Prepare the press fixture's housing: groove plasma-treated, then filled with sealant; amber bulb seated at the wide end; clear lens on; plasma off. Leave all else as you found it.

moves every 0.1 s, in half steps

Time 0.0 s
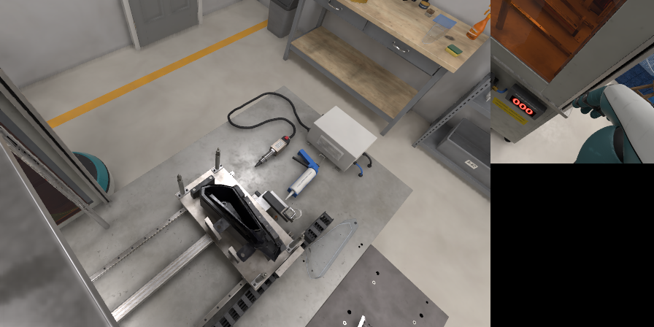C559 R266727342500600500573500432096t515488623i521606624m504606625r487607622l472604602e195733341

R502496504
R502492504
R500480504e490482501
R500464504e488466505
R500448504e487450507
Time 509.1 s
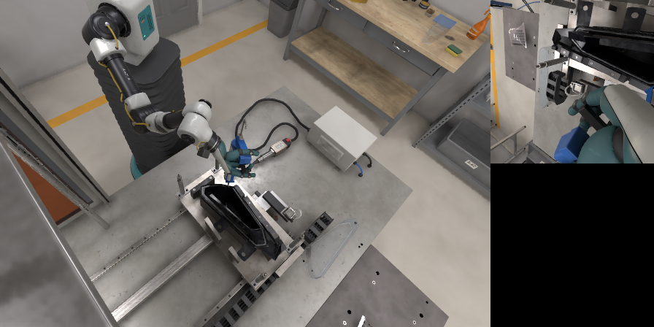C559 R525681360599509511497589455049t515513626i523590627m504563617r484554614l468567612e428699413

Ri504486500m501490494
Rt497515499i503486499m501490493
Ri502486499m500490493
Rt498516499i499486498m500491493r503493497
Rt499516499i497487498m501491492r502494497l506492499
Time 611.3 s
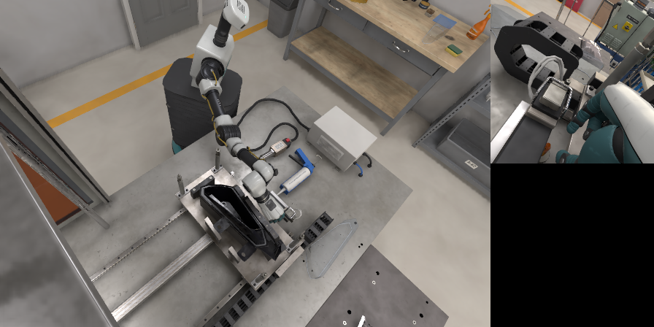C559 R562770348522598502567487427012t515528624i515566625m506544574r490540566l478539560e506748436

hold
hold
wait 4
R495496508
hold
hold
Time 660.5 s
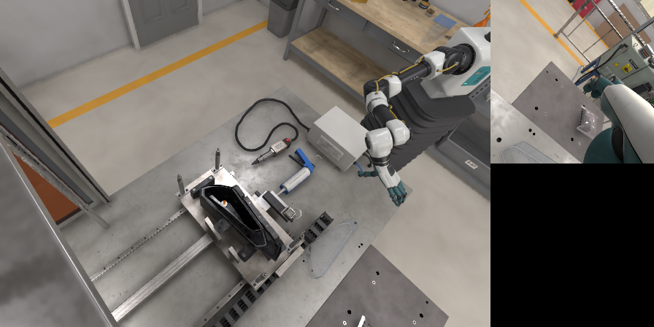C559 R650713358498599487573492432096t515464606i521629607m504631608r487631605l470623586e657681453

B511504497
B508503498
B504502498
hold
hold
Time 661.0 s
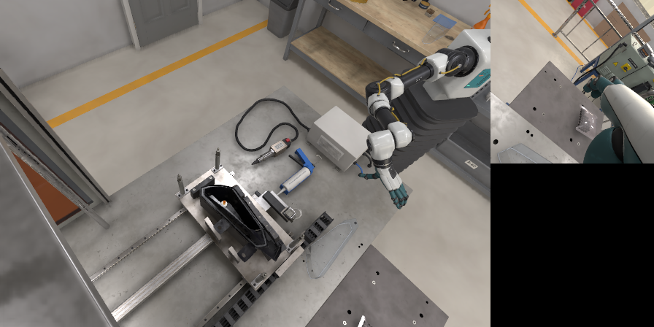C559 R651713356498599487573492432096t515464606i521629607m504631608r487631605l470623586e659681451

hold
hold
hold
R504498500
R504506502e502510496
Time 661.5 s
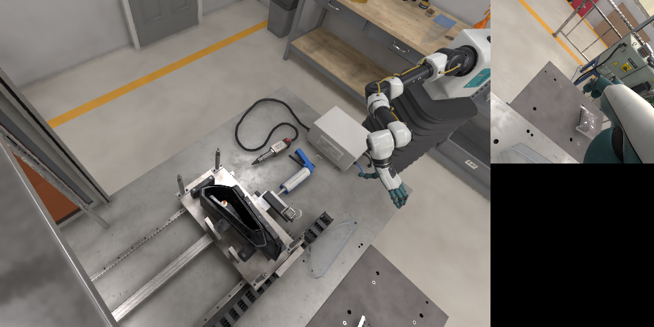C559 R651713356498599487573492432096t515464606i521629607m504631608r487631605l470623586e659682451

R504520504e502526496
R502540504e500542498
R502554502e500552498
R502556502e500552498
R504552502e500550498
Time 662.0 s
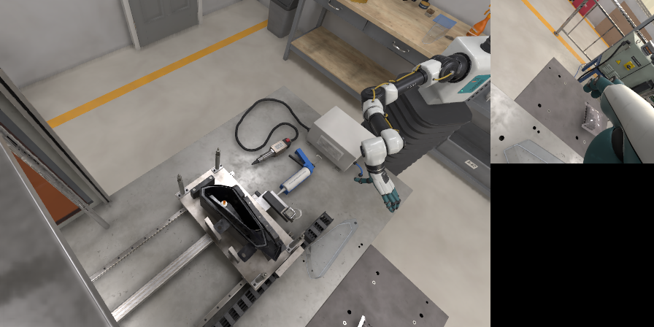C559 R651725356498599487573492432096t515464606i521629607m504631608r487631605l470623586e659690451

R504546502e498548498
R504544502e498546498
R502542504e498544500
R502542504e496542500
R502540504e496540500
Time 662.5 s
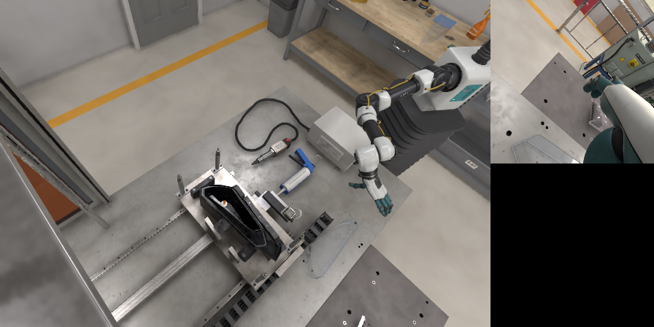C559 R651735356498599487573492432096t515464606i521629607m504631608r487631605l470623586e658701452

R504532502e496536500
R502516502e496524500
hold
hold
hold
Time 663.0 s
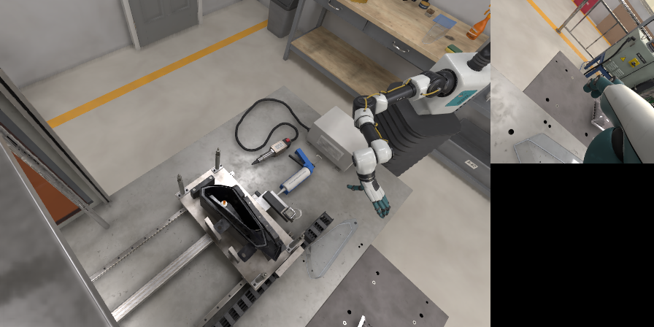C559 R651740356498599486573492432096t515464606i521629607m504631608r487631605l470623586e656705452

hold
hold
R498532478495500508500t500504505i501493506m500493506r500493506l502493508
R496566451493500513500t500512510i501489510m500488510r500488510l502488511
R498592434492500517500i500489509m500488510r500488510l501488511
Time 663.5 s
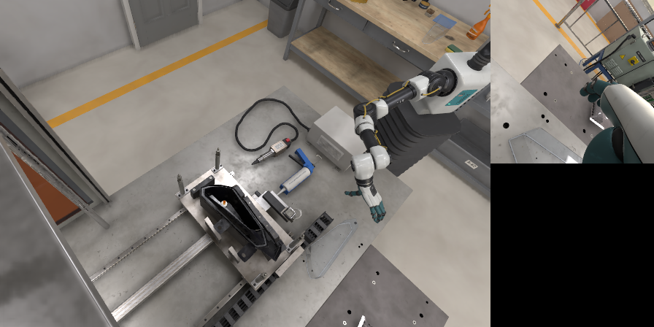C559 R649748350493598484573494432096t515471613i521622614m504622616r488622612l472612597e660711448

R498596434494500520500t500510506i500488508m500488508r500488509l500490508
R495600445496500520500t500506503i500487508m500487508r500487508
R493596461497500516500t500504503i500489507m500492505r500493504
R496564480t500504502i500495503m500495503r500494503
R499528494t500505502i500497501m500497501
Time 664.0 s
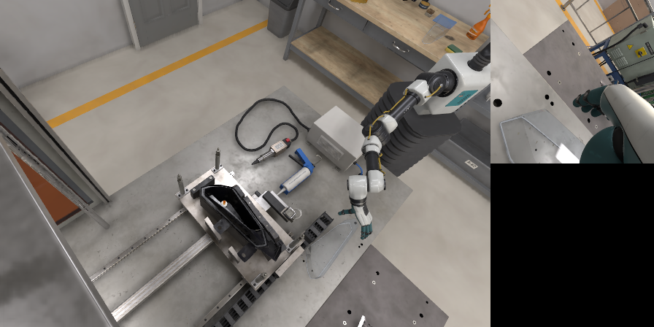C559 R648768340483597482573500432096t515480619i521607624m504609624r488609621l472605602e675723433

Rt500506503i500499500m500499500
Rt500501500i500497501m500497501
Rt500499500i500500501m500499500
Rt500502501i500502499m500501500
Rt500505502i500500499m500499500
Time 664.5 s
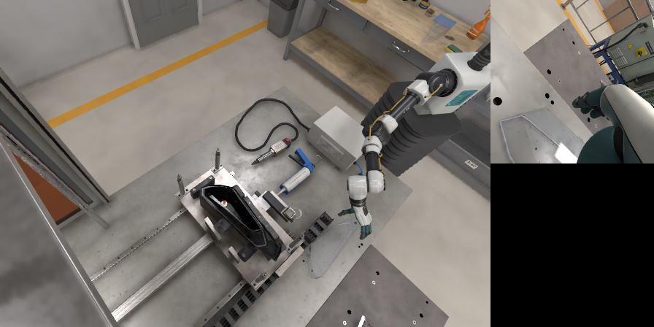C559 R647768340482597481573500432096t515484621i521606624m504606625r488607622l472605602e676723432

R504496504t500502501m500500501
Rt500501500i500501500m500499500
Rt500500501i500504499
Rt500502501
Rm500501500
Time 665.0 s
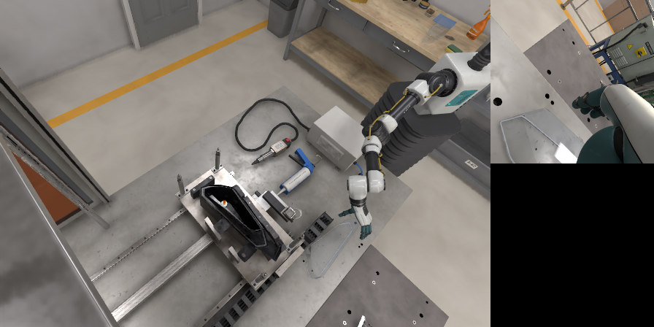C559 R647768340482597481573500432096t515488623i521605625m504606625r488607622l472605602e675723433

Rt500501500
Rt500499500
Rt500499500
hold
R502498504
R500524500
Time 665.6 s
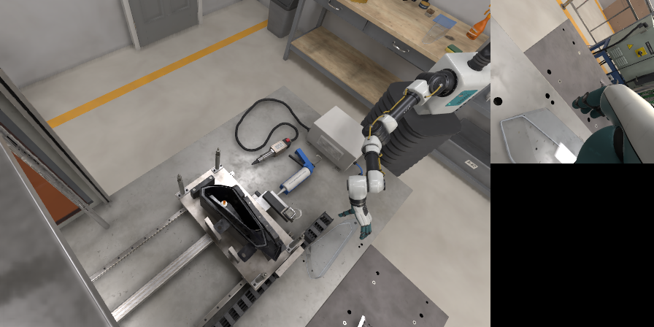C559 R647769340482597481573500432096t515488623i521605625m504607625r488607622l472605602e675723432

R498552498
R500562498
R502550500
R504526502
hold
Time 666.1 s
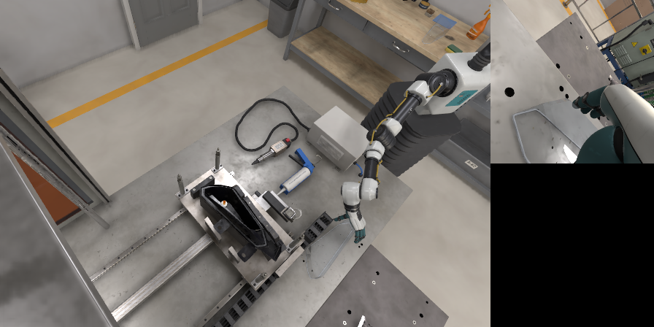C559 R647781338483597481573500432096t515488623i521605625m504607625r488607622l472605602e680723427

hold
hold
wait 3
R503494506
hold
hold
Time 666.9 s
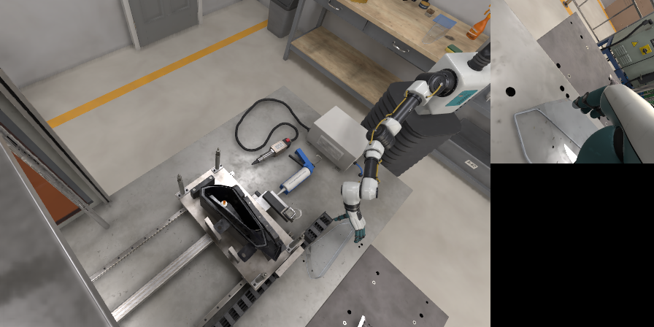C559 R647780339482597481573500432096t515488623i521605625m504607625r488607622l472605602e680724428

hold
Rt500504501i500496501m500495500r500495500l500497502
Ri500495501
Ri500496500m500495500r500496500
Rt500507500i500501499m500495500r500496500l500497502
Rm500495500r500496500l500496502
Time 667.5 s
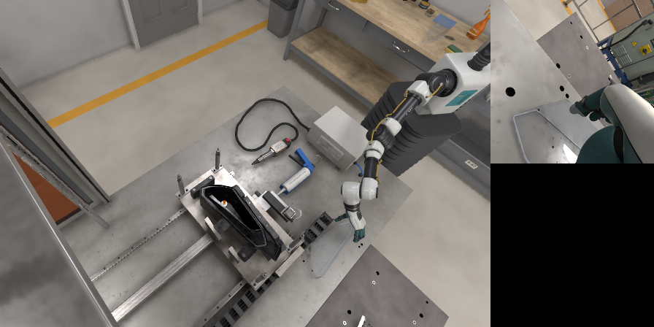C559 R647780339482597481573500432090t515493624i521595627m504600625r488601622l472601604e680724428

Rt500506500m500495500r500496500
Rt500506500i500508498m500495500r500496500l500498501
Rt500507500m500495500r500496500
Rt500506500m500495500r500496500l500499501
Rt500506500m500495500r500496500l500498501
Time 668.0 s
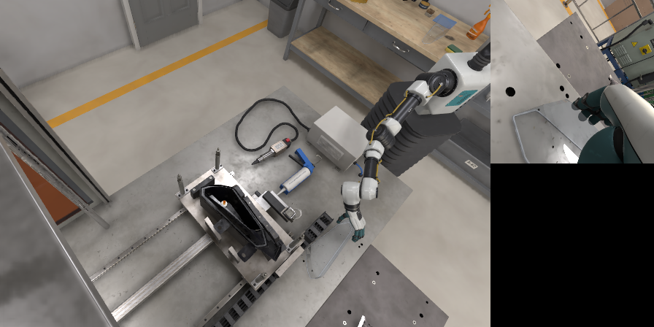C559 R647780339482597481573500432079t516504624i521603625m504592625r488594622l472598606e680724428

Rt499506500m500495500r500496500l501496502
Rt499505500m500495500r500496500l500495502
Rt500501500m500499500r500499500l500497501
Rt500507500i500497501m500498500r500501500
Rt501516500i500493502m500496500
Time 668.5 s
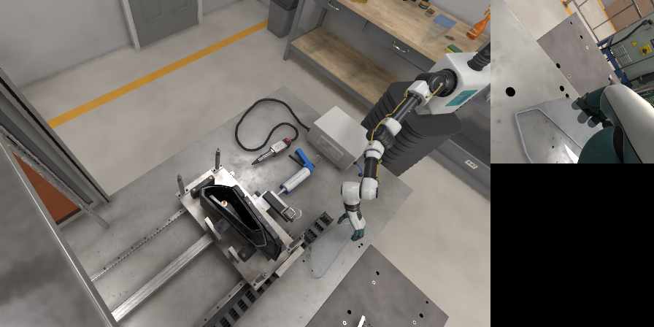C559 R647780339482597481573500432072t515509624i521602626m504589625r488591622l472592608e680724428

Rt501521498i500490502m500494499
Ri500492502m500492499
Rt500519498m500490499r500499500l500499501
R504494504500500500500i500495501m500488499r500498500
Ri500492501m500489499
Rt500520497i500494501
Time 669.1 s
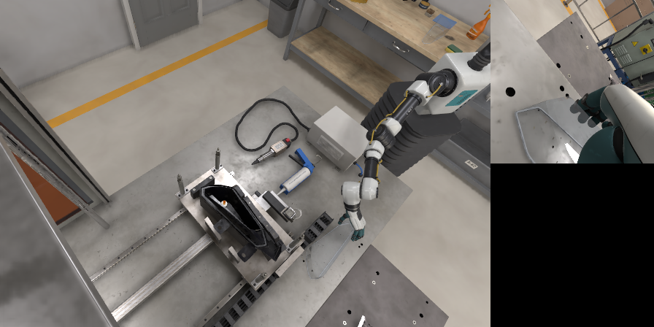C559 R647780339482597482573501432066t516511625i520594627m504589625r488590622l472590609e680724428

Ri500497500r500497500
R507494507
R517494516
R528494525
R539496538
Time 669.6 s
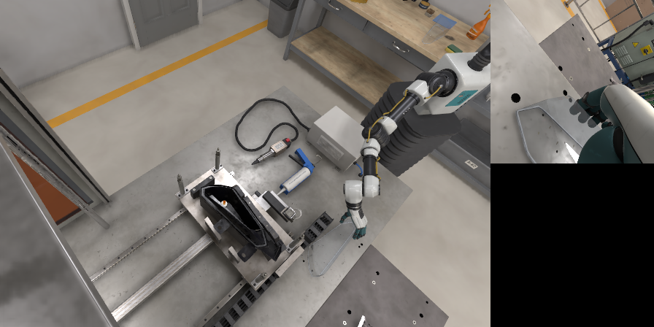C559 R650780341482597482573501432066t516512624i520594627m504590625r488590622l472590609e677727433

R550496545
R556496549
R558496549
R556496549
R556496549t498519498i500499501m501488499
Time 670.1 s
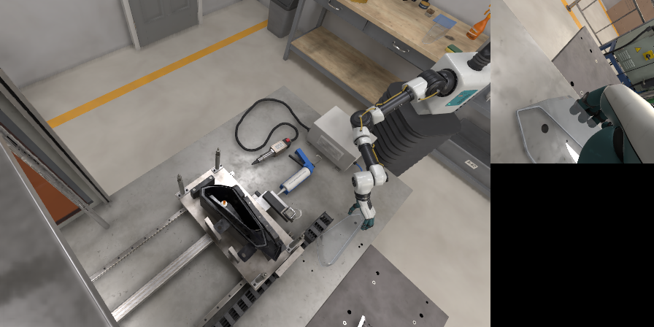C559 R661780351482597481573501432065t516512624i520594627m504590625r488590622l472590609e667730453

R558496549
R556496549
R554496547
R548496543
R541498534
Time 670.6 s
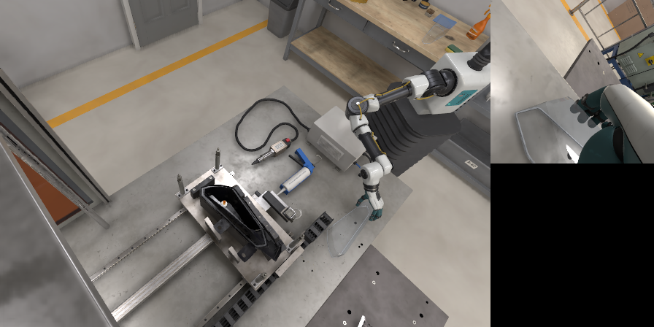C559 R675780363482597481573500432068t515511625i520597627m504589625r488590622l472590609e658720465

R530498523
hold
hold
hold
R502496502
R502496502
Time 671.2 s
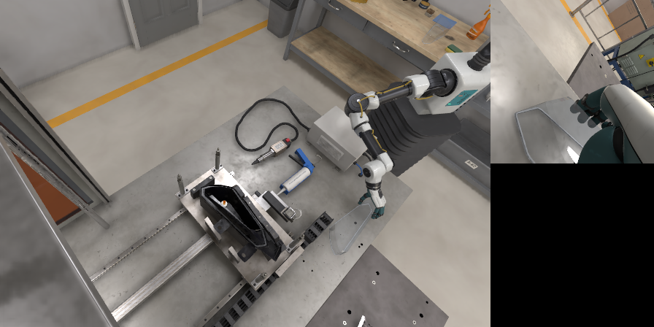C559 R677780365482597481573500432068t515511625i520597627m504589625r488590622l472590609e656716466

Rt500511499i500498501m500494500r500499500l500501500
Rt500501500i500499500m500499500r500499500l500501500
Rt500498500i500501500m500502500r500502500l500502499
Rt500497500i500504499m500505500r500505500l500503499
Rt501489500i500514495m500510500r500510500l500508497
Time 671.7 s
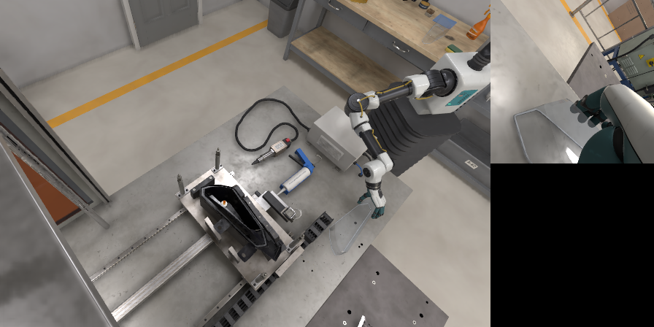C559 R677780365482597481573500432073t514506625i520598627m504591625r488592622l473590609e656716466

Rt501476496i500526485m500520497r500517498l499517491
Rt501478495i500518490m500517497r500515497l500513493
Rt500487496i501510494r500511497l500509495
Rt500496498i501497502
Ri500492505
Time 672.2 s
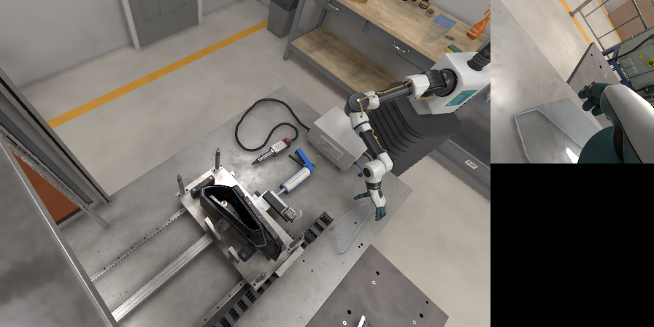C559 R677780365482597481573500432096t515483620i521619617m504611623r488611619l473606601e656716466

Ri500491505l499503498
Ri500495503
R493496493502500498500
R476496480507500495500l500502498
R463496467511500491500
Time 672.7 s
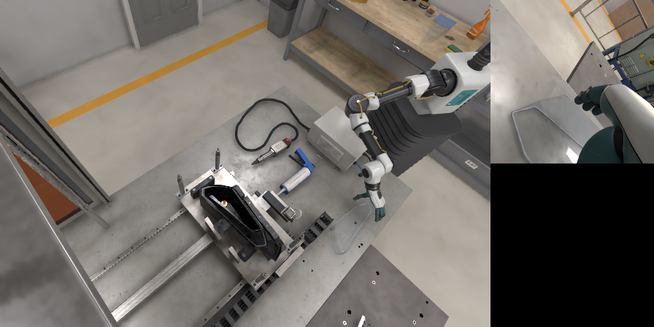C559 R676780364483597482573500432096t515482620i521611621m504611623r488612619l472608600e657719465

R459496460511500489500
R462496458511500489500l499504498
R459496460511500491500
R459494460511500491500l499502499
R457494462511500491500
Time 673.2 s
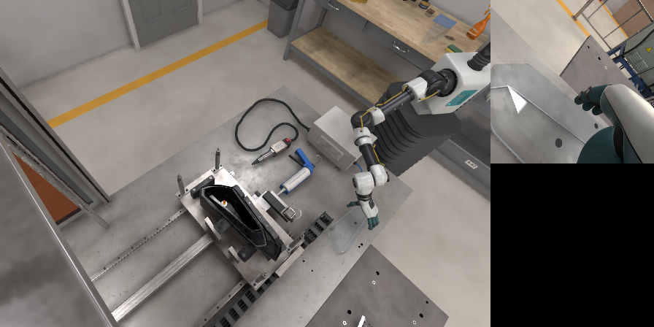C559 R666780355492599491573500432096t515482620i521611622m504611623r488612619l472610598e669730450

R461496464511500491500l500499501
R469496469509500493500
R472496473507502495500
R478494480506500497500
hold
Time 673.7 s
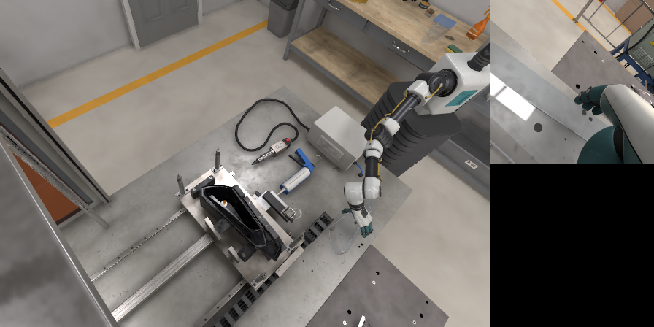C559 R657780346500600499573500432096t515482620i521611622m504611623r488612619l472609599e680724428

hold
hold
R501494506500500500500
hold
R504496502
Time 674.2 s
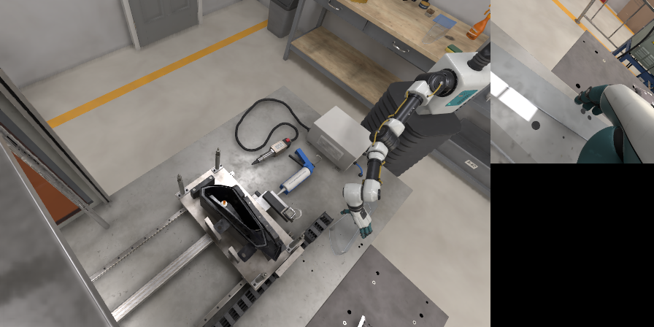C559 R657780346500600500574500433096t515482620i521611622m504611623r488612619l472609599e682721424

hold
hold
R503494506
hold
hold
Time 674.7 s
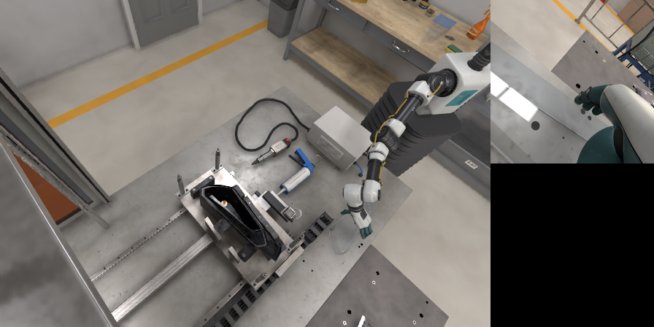C559 R657780346500600501574500433096t515482620i521611622m504611623r488612619l472609599e682721424

hold
Rt500505503i500494503m500495503r500496502l500493505
hold
Rt500505503i500494503m500495502r500496502
Rt500501500i500499500m500494500r500497501
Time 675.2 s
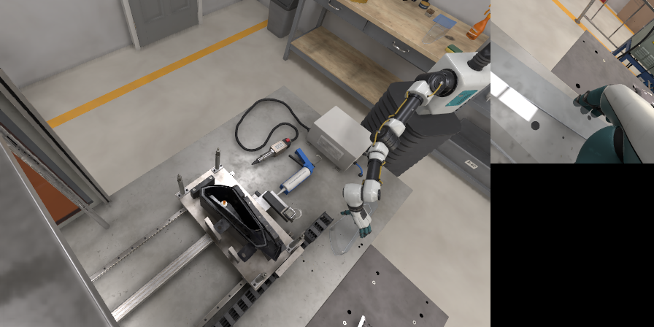C559 R657780346500600501574500433096t515484622i521608623m504606625r488608621l472602603e682721424

Rr500497501
Rm500495500r500493501l500502499
Rm500494500l500503498
Rm500494500r500495500
Rm500495500r500496500
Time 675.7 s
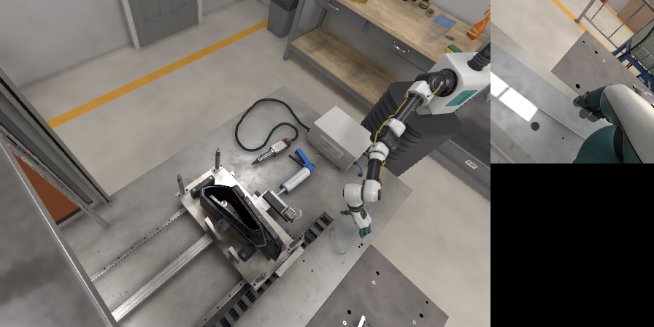C559 R657780346500600501574500433096t515480619i521608623m504598625r488600622l472603603e682721424

Rt500510504i500498501m500499500r500496500l500499501
Rt500522507i500492503m500497500l500498501
Rt500535508i500485504m500493500
Rt500542507i499480505m500488500r500495501
Ri499480505m500487500r500493501l500503498
Rm500486500
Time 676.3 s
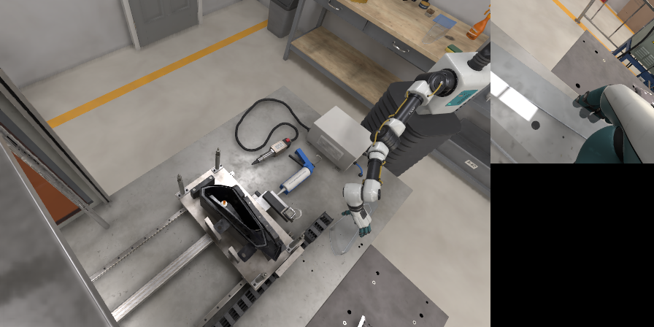C559 R657780346500600501574500433096t516490624i521606624m504598625r488598622l472601604e682721424

Rt498533504i500479505l500504498
Rt498533504l500503498
hold
Rt498533504r501494500l500498501
R504496504l499497502
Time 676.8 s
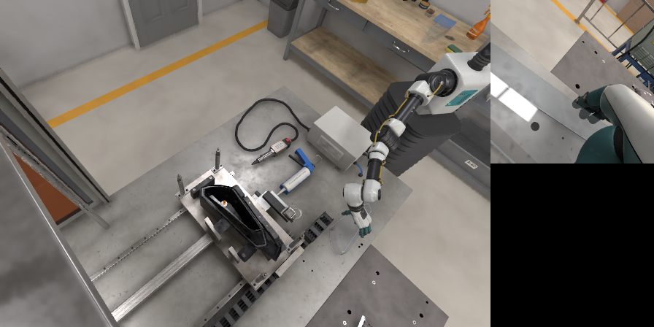C559 R657780346500600500574500432096t516488623i521605625m504597625r487597622l473603603e682721424

R504478504t497533504r500494500l499497502
R504456504
R505428507r500493501l500498501
R507408509
R509390511
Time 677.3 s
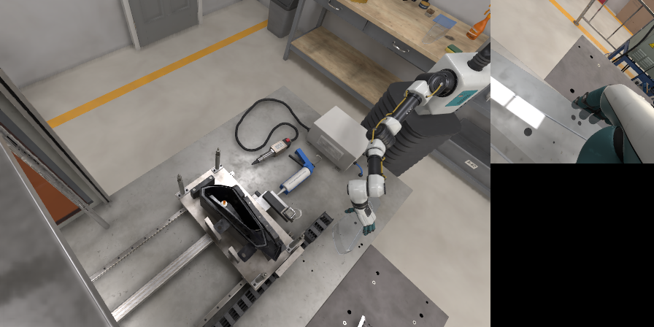C559 R657769346500600501574500433096t514489623i521604625m504596625r487597622l472600605e678722428

R507380511500502500500
R501384510500510500500
R491392507498518500500
R480406504498528500500
R470418503498536500500t499531505i499482504m501488500l500498501
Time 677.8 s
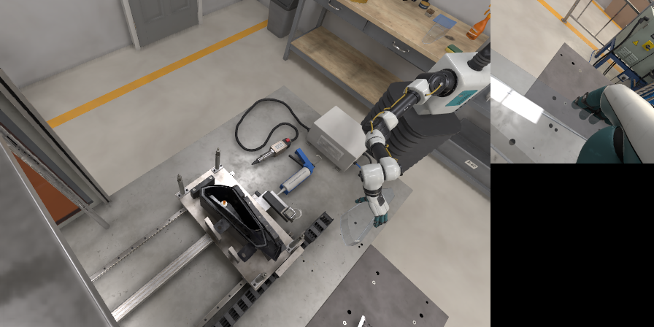C559 R656744347499600500566500425096t514489623i521604625m504596625r487596622l472600605e671716433

R464428503500540500500
R461434507500542502500
R461438507500542502500t500534505i499484503m501489499r501494500
R459442510498542502500
R457444512498542500500
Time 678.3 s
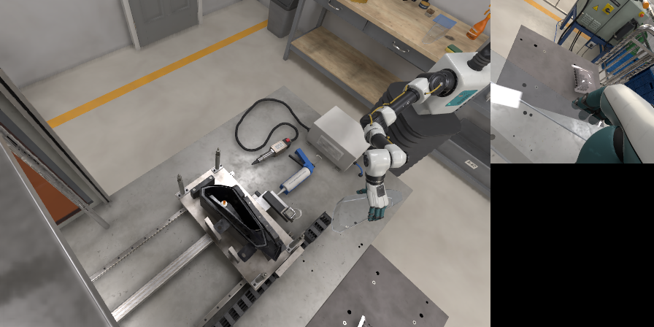C559 R646729348499600500537500407096t514487622i521603625m504595626r488595622l472599605e667711436

R457448514498542502500
R455450514500542502500
R456452516500542502500r500494500l499498501
R456452520500540502500
R456454522500540502500
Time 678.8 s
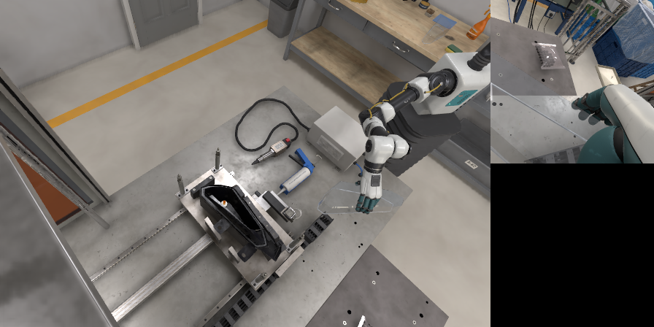C559 R635718350498600500504500400096t514487622i521603625m504594626r487595622l471598606e664707439

R456456524500542502500m500491500r501496501l500498501
R457458526500542502500
R457460528500542502500t501532505r501494500
R457462530500542502500
R459464532500542502500
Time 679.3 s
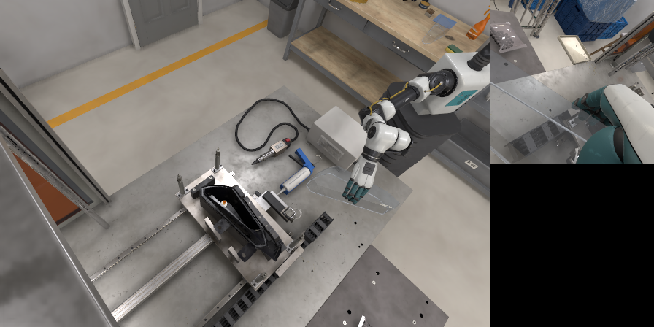C559 R624709356497600501469500405096t515487622i521603625m504594626r488594622l472597606e663704439

R459466534500542504500r500496500l500498501
R461466537500540504500
R460466539500542502500
R462468541502542502500
R464472541502542502500t499531505
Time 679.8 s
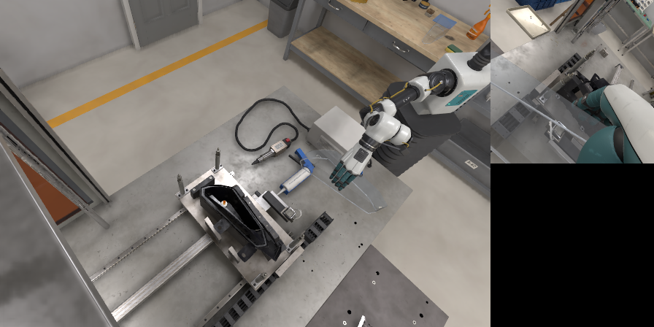C559 R614703363496600502441499419096t515487622i521603625m504594626r488595622l472597606e663702438

R464474543502540502500
R464472545502540502500
R464472547502542502500
R468476545500540502500
R481484532500526502500
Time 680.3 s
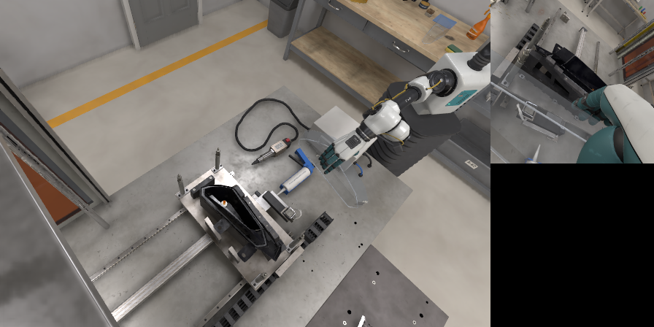C559 R604697374496600504416499446096t515486622i521603625m504594626r488595622l472597606e664699435

R492490517
hold
Rt498531505
hold
hold
hold
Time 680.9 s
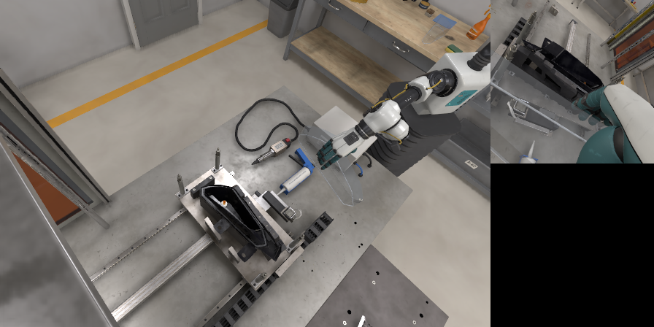C559 R603696376496600504413498450096t515486622i521602625m504594626r488595622l472597606e664699435

R504498502
hold
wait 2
R504494504
R504486504e504488496
R504468504e505470494
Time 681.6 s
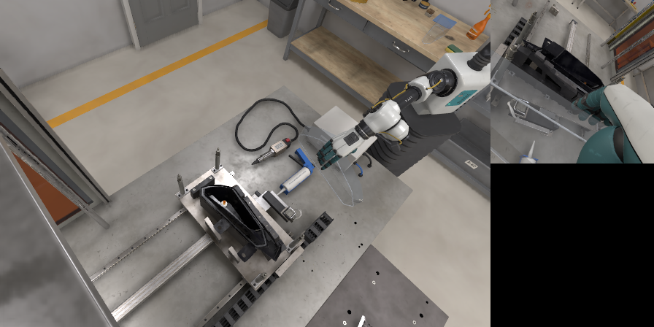C559 R603696376496600505413498450096t515486622i521602625m504594626r488595622l472597606e664699435

R504450504e507452493
R504438504e511440489
R504438504e513438485
R502446504e509444491
R504454502e506450497
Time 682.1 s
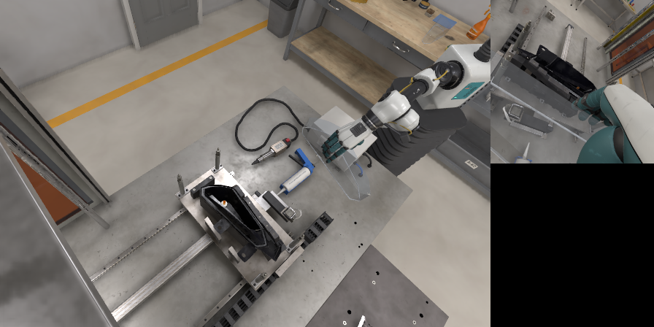C559 R603684376496600504413499450096t515486622i521602625m504594626r488595622l472597606e667686432

R502458502e502454500
R504462502e500458504
R504476502e495470510
Re493486511
hold
